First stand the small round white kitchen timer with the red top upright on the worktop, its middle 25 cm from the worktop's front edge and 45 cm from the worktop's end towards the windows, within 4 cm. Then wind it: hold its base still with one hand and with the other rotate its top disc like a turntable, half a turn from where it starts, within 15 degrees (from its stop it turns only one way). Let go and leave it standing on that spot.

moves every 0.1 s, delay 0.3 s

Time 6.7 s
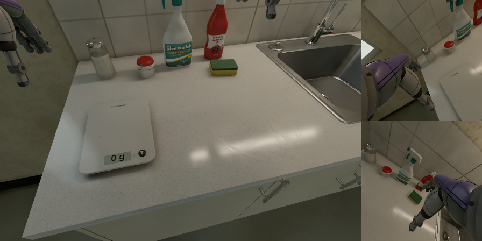C549 R536529350500600500478500597096t515488623i521606624m504606625r487607622e596522293 L430545321500600500522500403096t515512623i521394624m504394625r487393622e385528250

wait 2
Ri501500500r500489501
Ri502500500m501500500r500458494
Rm502500500r502436467
Rm502500500r503448447
Ri501500500r502476456
Rr501496478
Rr500499493
Rr500500495
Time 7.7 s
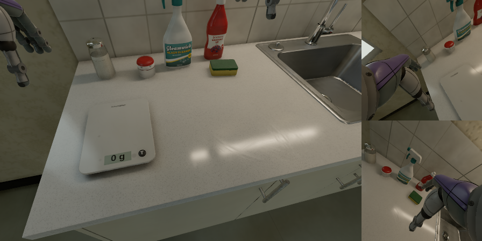C549 R536529350500600500478500597096t515488623i523606624m506606625r490540581e596522293 L430545321500600500522500403096t515512623i521394624m504394625r487393622e385528250

Lm500502500
Li498500500m500519499r500511501
Li496500500m500544485r500542494
R500500500 Li495500500m501556462r502564467
Lm502543456r503552448
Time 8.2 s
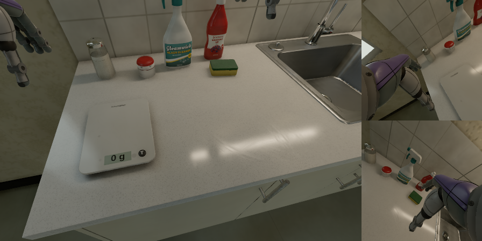C549 R536529350500600500478500597096t515488623i524605624m506606625r490540567e596522293 L430545321500600500522500403096t515512623i521394624m504395625r487393622e385528250

Li498500500m502519468r503525455
Lr501503475
Lm501501494r500500492
Ri500498501 Li500501500m500500495r500500496
R493502502t500506501i500492501m500494500 L503502500501498499500t500494501i500506501
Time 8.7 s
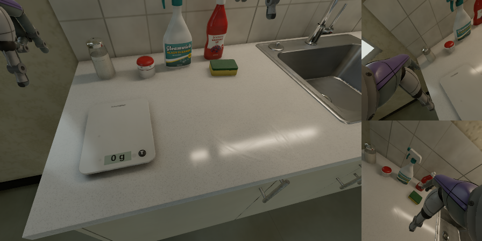C549 R536529350500600500478500597096t515488623i524605624m506606625r490540566e596522293 L430545321500600500522500403071t515512623i516396624m506456580r490460572e385528250

R483506505500499500500t500511501m500488500 L508505499502496497500t500489501i500511501
R469511509500498500500t500508501 L514509497504493494500t500493501i499507501
R459514513500498500500t500506500i500496500m500495500 L519512496506490491500t500490502i500511502m500500499r500500499
R451516514499498500500t500505501i500497500m500499500 L523514496508488490500t500497500i500501500m500501500
R448517515500497500500t500512501i500494501m500495500r500500497 L525515496508488490500t500491501i500509501m500500499
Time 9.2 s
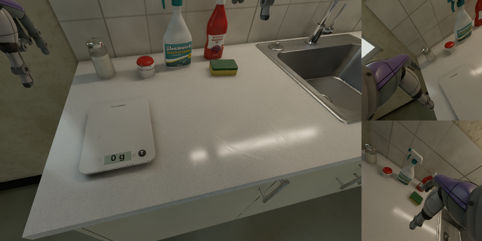C549 R532530351500600500477500597087t515496624i524597626m506598625r490540566e592522296 L432546321503600502526501403060t515504624i516403625m506456574r490460566e385530250

R449517515500497500500t500503500i500499500m500498500r500500499 L525516496508488490500t500484500i500516500m500500497r500500497
R448518516500497500500t500497500m501500500 L525516496508487489500t500502499i500497499m500499500r500500501
R449518517500497500500t500494499m500502500r500500501 L525516496508487489500m500500501r500500501
R450519518501497500500r500500501 L525516496507487489500
R452521520501497500500 L526516495507487489500i500496500e511513514
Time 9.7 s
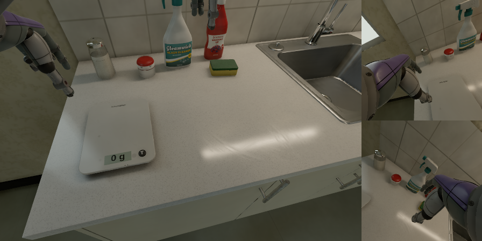C549 R507538358500600499472501596073t515505625i524593626m506592625r490540565e572523306 L445554319518597518547508412039t515491625i515418627m506456572r490460564e387536253

R454522522 L525516495508487489500
R457525526500498501500 L526516495508487489500
R463527530500498501500 L525517496508487490500
R470530535501498500500 L526516496508487490500
R476530537501498500500 L526516496508487490500
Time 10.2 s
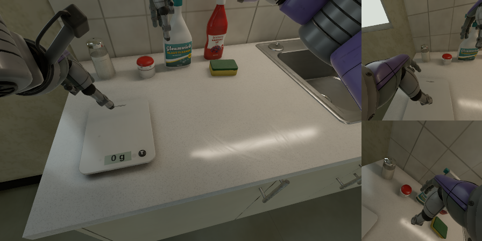C549 R482549368501600498468502595080t515500624i524594626m506594625r490540566e549525311 L458561318530588537567508426054t515500624i515406626m506456574r490460566e393544260

R482526532 L525516496507488490500e526519519
R487520525501499501500 L524515496507489490500e524503519
R493512516 L520512497506491492500e517486518
L513507498504493495500e512479515
L507505499502496497500e507485509
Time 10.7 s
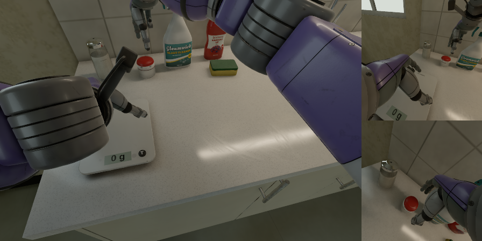C549 R469563384501600497465503594080t515500624i524594626m506594625r490540566e525527308 L471569316534576555583503444054t515500624i515406626m506456574r490460566e406553270

hold
hold
hold
R501509500
R501519500
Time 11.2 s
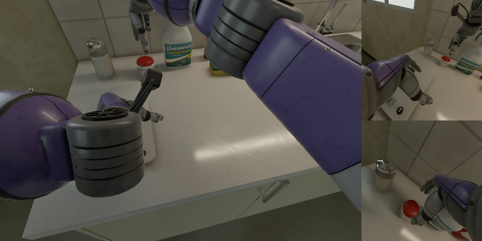C549 R467565387500600498465502593080t515500624i524594626m506594625r490540566e521527307 L476572316535570562587500451054t515500624i515406626m506456574r490460566e409547274

R501526500 L500500500
R500525500
R500524499
R500521499
R500518500
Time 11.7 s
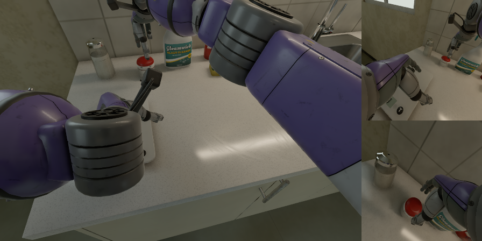C549 R467574387500600498464502593080t515500624i524594626m506594625r490540566e524532308 L476572316535570562587500451054t515500624i515406626m506456574r490460566e409547274

R500515500
R500510500
hold
hold
hold
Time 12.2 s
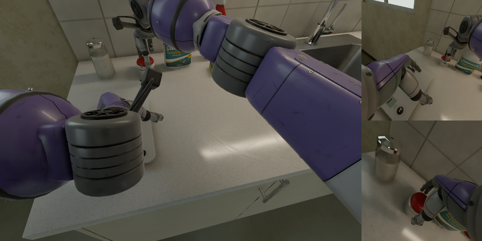C549 R467582387500600498464502593080t515500624i524594626m506594625r490540566e525537308 L476572316535570562587500451054t515500624i515406626m506456574r490460566e409547274

Rt500506500i500496500m500495500
hold
Rt500506500i500496500m500495500
Rt500506500i500496500m500495500
Rt500505500i500496500m500495500
Rt500505500i500496500m500495500
Rt500505500i500496500m500495500
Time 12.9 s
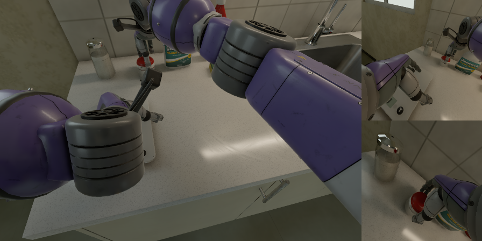C549 R467582387500600498465502593069t515505624i524590626m506589625r490540566e525537308 L476572316535570562587500451054t515500624i515406626m506456574r490460566e409547274

Rt500505500i500496500m500495500
Rt500499500i500496500m500495500
Rt500499500i500496500m501500500
Rt500507500i500498500m500497499
Rt501521498i500494499m500492498r500500497
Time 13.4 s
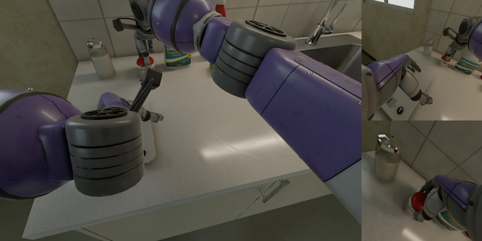C549 R467582387500600498465502593058t515510624i524584626m506583626r490540566e525537308 L476572316535570562587500451054t515500624i515406626m506456574r490460566e409547274

Rt502533494i499488499m500486497
Rt502533493i499485498m500485496r500500497
R501494499t502533493i498483498m500483496r500500497
R503483498500499500500
R507475493500497500500r500500497
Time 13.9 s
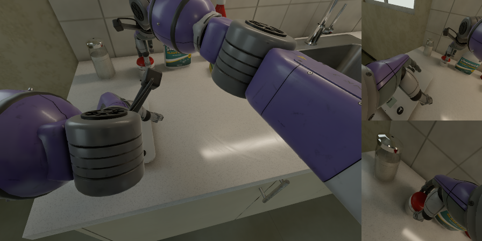C549 R467582387500600498465502593055t515513624i524583625m506582625r490540563e525537308 L476572316535570562587500451054t515500624i515406626m506456574r490460566e409547274

R512475484500494500500r500501497
R519482473500491500500
R526491463500489500500r500501497
R533498459499488500500
R539500461499489500500
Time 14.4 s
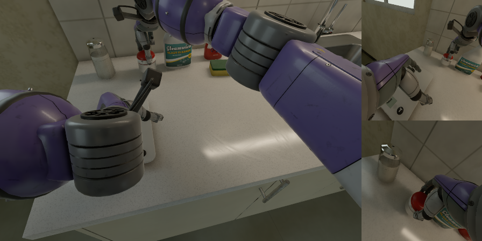C549 R471573382500600499459501591054t515513624i524582625m506581625r490541559e539535311 L476572316535570562587500451054t515500624i515406626m506456574r490460566e409547274

R543500466499491500500t503533492r500501499e557511490 L505502501
R545500470499493500500 L513505504502501499500
R547501472498494500500 L522509508504502497500
R548500472498494500500 L529513512506503496500e520511510
R548500472499494500500 L534515513507503496500e524512511
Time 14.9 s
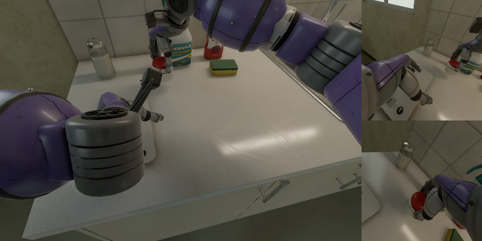C549 R489572364501600500444500583054t515513624i524582625m506581625r490542556e570540308 L477572316535570562587500451054t515500624i515406626m506456574r490460566e411548275

R548500473499494500500 L536515513508504495500e526521507
R544503475499495499500 L536514513508504495500e525531501
R537507478499495499500 L535515513507504495500e526538497
R527513484499496500500 L535515513507503495500e527538494
R516520490 L534515513507503495500e526536491
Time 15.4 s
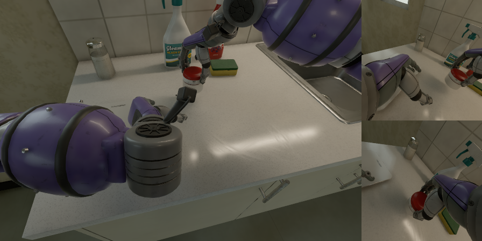C549 R513572350501600499436501577054t516513624i524582625m506581625r490542556e594541295 L493579323543560567584500446054t515500624i515406626m506456574r490460566e422557279

R507521495499499500500 L529512512507503496500e523531489
R502517498 L522509509505503497500e517526489
R501510500 L513506505503502498500e511518492
hold
hold
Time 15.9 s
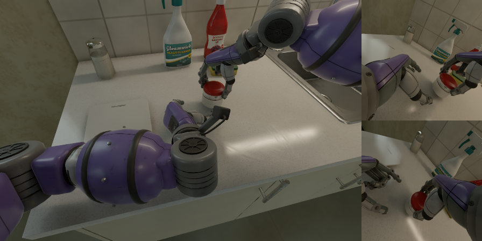C549 R523581344501600499432502574054t516513624i524582625m506581625r490542556e602543288 L510585329551549571581500442054t515500624i515406626m506456574r490460566e435574275

L500500500
L500500500
L504502505t500498501i500501500
L510505514t500490501i500507501m500500499r500500499e512508497
L514508520t500497500i500501500m500500501r499500500e518510496
L514508521t500496500i500504500m500500501e518506499
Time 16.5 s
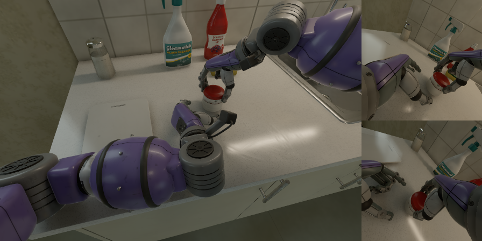C549 R523582344501600499432502574054t516513624i524582625m506581625r490542556e602543288 L513586330552547571580500441054t515500624i515406626m506456574r490460566e436576274

L513505519t500487500i500514500m500500498r500500498e515499503
L512503517t499500500i500499500m500500499r501500500e514497505
L509501512t500504499i500496499m500500501
Lt500510499i500491499m500500502
L501500502t500505499i500497499m500500501r500500501
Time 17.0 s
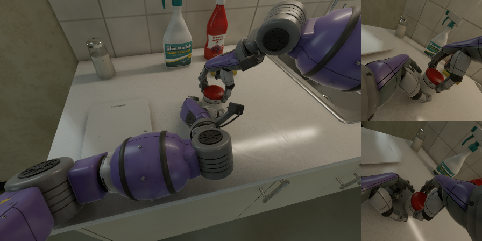C549 R523582344501600499432502574054t516513624i524582625m506581625r490542556e602543288 L520589340552547571581500441038t515489625i515417626m506456573r490460565e445578274

Lt500502500
hold
Lt500493500i500506500
Lt500494500
Lt500494500i500506500
Lt500495500i500506500
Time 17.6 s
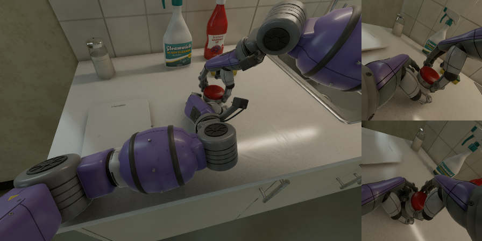C549 R523582344501600499432502574054t516513624i524582625m506581625r490542556e602543288 L521590342552547571580500441050t515498624i515409625m506457574r490460566e446578275

Lt500495500i500506500
Lt500495500i500505500
Lt500494500i500506500
Lt501482498i501518498m500500497r500500498
Lt502471495i503529495r500500497
Lt503468494i504532493m500500497
R500500500500503500500t501533492r500501499 Lt503467493i504533492m500500497r500500497
R500500500500510500500 Lm500500497r500500497
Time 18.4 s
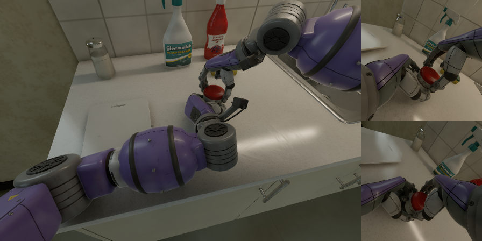C549 R523582344501600499432502574054t516513624i524582625m506581625r490542556e602543288 L521589342552547571580500441036t515489624i515418625m506456573r490460565e446578275

R500500500500520500500 Lm500500497
R500500499500529500500 Lm500500497r500500497
R500501499500536500500
R500501500500537500500 Lm500500497r500499497
R500500500500537499500
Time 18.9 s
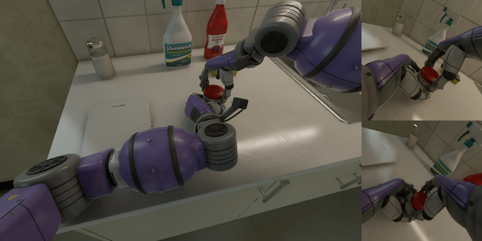C549 R523582344501600498448502585054t514513624i524582625m506582625r490543555e601543289 L522590342552547571580500441035t515488624i516419625m506456568r490460561e446578275

R500500500500537499500 Lm500500497r500499498
R500501500500537499500
R500501500500537500500e472497519 Lm500499498r499499499
R499501499500537500500t504533492e473487519
R500501500499538500500e473480518
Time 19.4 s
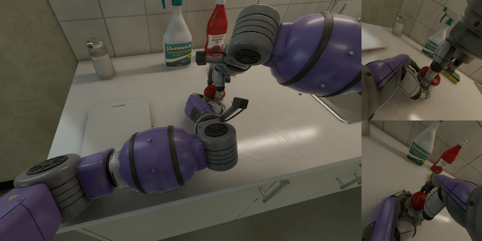C549 R523582344499600498511502599054t514513624i524582625m506582625r490543555e591546297 L522590342553547571580500441036t515488624i516419625m506456564r490459557e446578275

R500501500499537499500e471477517 Lr500499499
R499501500499537499500e471477515
R499501500500538499500e471473513
R500500500500538500500e473470510
R500500500500537500500e476472507
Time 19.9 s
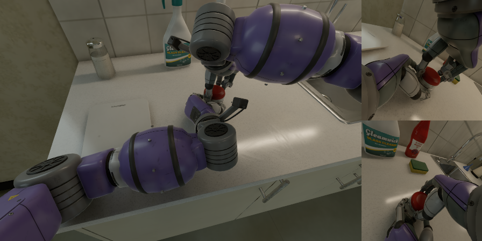C549 R523582344499600498569502573054t516513624i524582625m506581625r490543555e577537305 L522590342552547571580500441036t515488624i516419625m506455563r490457556e446578275

R500500500500536500500e475479506
R500500500500537500500e478484504
R500500500500537500500e479486503
R500500500500537500500e480491503
R500500500500536500500e482490502
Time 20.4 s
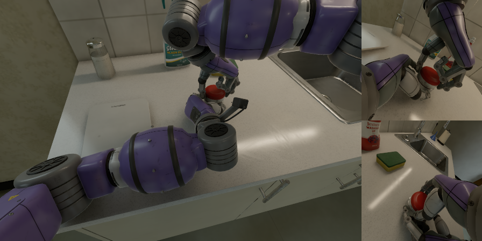C549 R523582344498600499599502515054t516513624i524582625m506581625r490543555e564525309 L522590342552547571580500441036t515488624i516419625m506455563r490457556e446578275

R500501500500536500500e484490501
R500501500500537499500e484487500
R500500500500534500500e486489499 Le501499500
R500500500500526500500e491492499
R501500500500516500500
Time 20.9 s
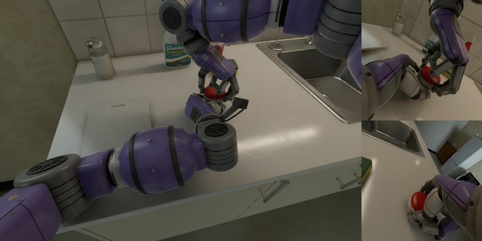C549 R523582344498600501587502451054t516513624i524582625m506581625r490543555e555519310 L522590342552547571580500440036t515488624i516419625m506455563r490457556e446578275

hold
hold
R500500500500500500500
hold
R500501500t501517498i499492500m500492499 Lt502483498i501517498
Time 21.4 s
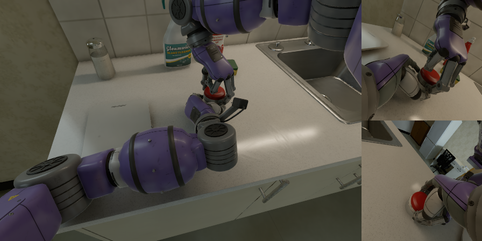C549 R523582344499600502567502425054t515513624i524582625m506581625r490543555e553517310 L522590342553547571580500440036t515488624i516419625m506455563r490457556e446578275

R500500500t500499500i500499500m500499500 L499500499t500501500i500501500
Ri500501500m500501500 Li500499500
R500499500t500499500i500502500m500502500 L499500499t500501500i500498500
R500497500t500499500i500502500m500502500 L499500498t500501500i500498500
R500496500t501498500i500503500m500503500 L499500498t500502500i500498500
R500490500t500491500i500508500m500508500r500498504 L497499495t500508500i500492500m500501504r500501504
R500480500t500488500i500513500m500513500r500497506e499487497 L493497490t500512500i500487500m500502507r500501505
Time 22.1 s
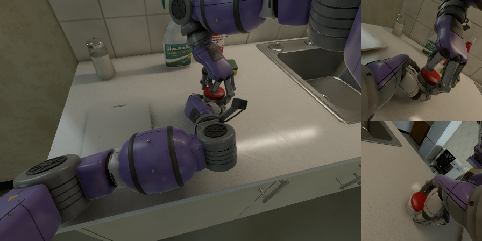C549 R523582344499600502567502425060t515509624i524584626m506584625r490543555e553517309 L521590342552547571580500441040t515491624i516416625m506455563r490457556e445578274

R502472498500497500500t500485500i500514500m500516500r500498507 L489495485t500515500i500484500m500501509r500501506
R503468496500493500500t500485499i500514499m500515500r500499506 L486493481t500515498i500485498r500501505
R506470494500488500500r500500505e507475492 L485490480m500499504r500501505e485500497
R508473493500484500500e508472490 L484488479r500501504e485501496
R508476492499482500500 L482482479m500500502e488507491
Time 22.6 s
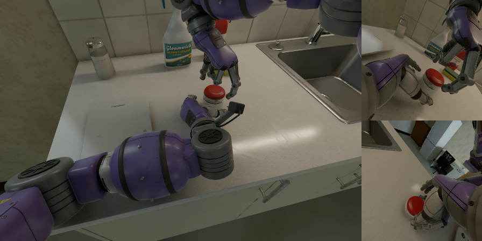C549 R524571343499600502570502428094t515493624i524602625m506601626r490541563e554510308 L517587336553547571580500440065t515508624i516398625m506457572r490459562e441579273

R510478491499482500500 L483479477
R498501500500501500500 L499500500500500500500
R493508504
L499499500
hold
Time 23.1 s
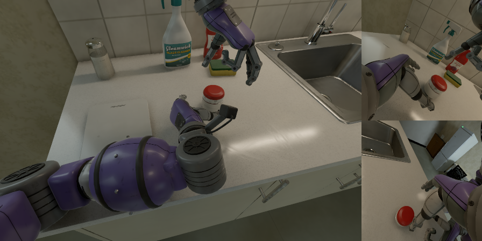C549 R527562340498600501584503445096t515488623i524604625m506606626r490541566e558501304 L512582330552546571580501441072t515512623i516394624m506457574r490460566e436579272

hold
L499501501
Le499496503
Le498492505
Le498490507
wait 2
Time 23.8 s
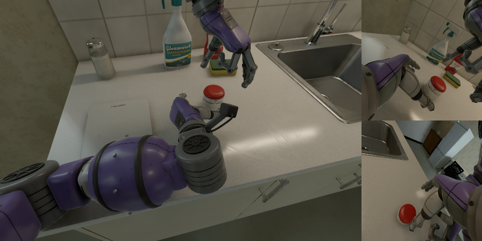C549 R526563341498600501581502441096t515488623i524604625m506606626r490541566e557503305 L512581330553546571580501441072t515512623i516394624m506457574r490460566e436578273

hold
hold
hold
hold
hold
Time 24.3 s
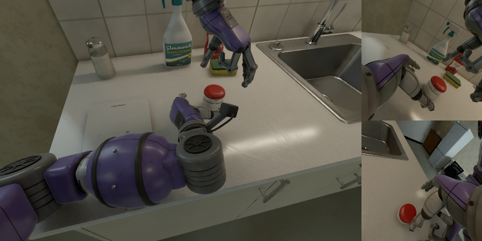C549 R526563341498600501581502441096t515488623i524604625m506606626r490541566e557502305 L512581330553546571580501440072t515512623i516394624m506457574r490460566e436576274

hold
hold
hold
hold
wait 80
R503496499 L497493499498503502500
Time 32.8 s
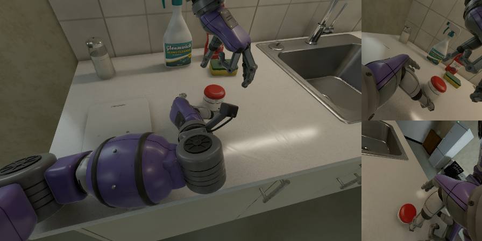C549 R526563341498600501581502441096t515488623i524604625m506606626r490541566e557503305 L512581330553546571580501440072t515512623i516394624m506457574r490460566e436576274

R506491498 L493485498495505505500
R509485497 L488477497492508507500
R511483496e508487493 L487474497490510509500e482475509
R511482496e506484491 L486471497489511510500e482471510
R510483496e505484491 L487471497490511510500e485472509
R508487497e503488493 L489477497492509507500e488479506
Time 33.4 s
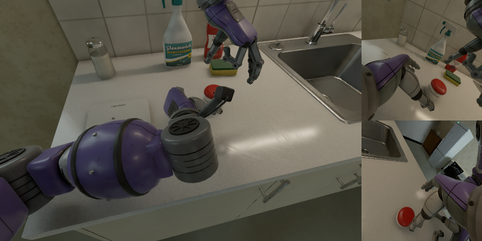C549 R529558340498600501581503441096t515488623i524604625m506606626r490541566e560499303 L508574329555558561574501433072t515513623i516394624m506457574r490460566e430570276

R506490498e502491495 L493484498494506505500
L496493499496503503500
hold
hold
hold
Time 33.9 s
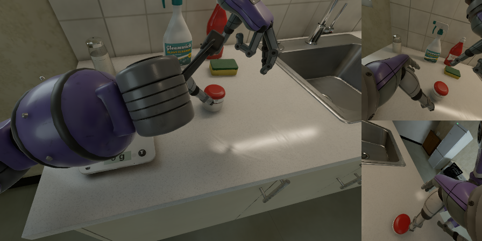C549 R533552338498600501581503441096t515488623i524604625m506606626r490541566e562494300 L504564327554571545564500423072t515513623i516394624m506457574r490460566e425560279

hold
hold
hold
hold
hold
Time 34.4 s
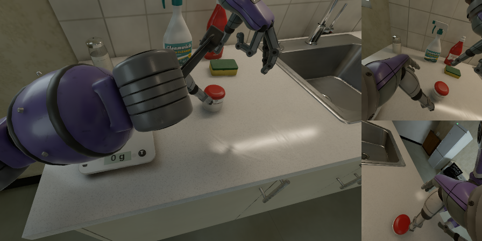C549 R533552338498600501581502441096t515488623i524604625m506606626r490541566e562494300 L504564327554571545564500423072t515513623i516394624m506457574r490460566e425560279

hold
hold
hold
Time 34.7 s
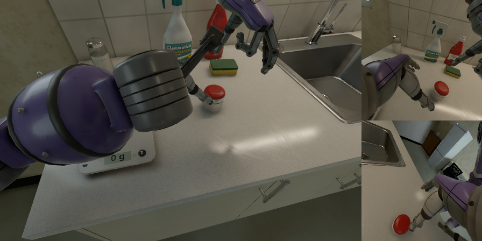C549 R533552338498600501581502441096t515488623i524604625m506606626r490541566e562494300 L504564327554571545564500423072t515513623i516394624m506457574r490460566e425560279

hold
hold
hold
hold
hold
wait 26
done
